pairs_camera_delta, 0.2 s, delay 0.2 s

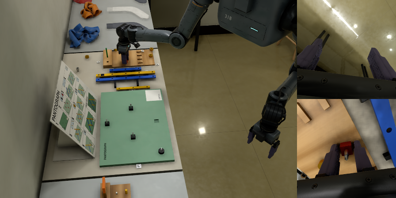R -144 -241 2033, 0 74 67, -25 65 -72, 32. L 477 206 1391, 0 74 67, 65 51 -56, 94. Base. Camera 1220, 0 -74 -67

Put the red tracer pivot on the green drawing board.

R: position x=+0 y=+0 z=+0 grip=-32 | L: position x=+0 y=+0 z=+0 | base forward=+0 left=+0 turn_left=+0.0
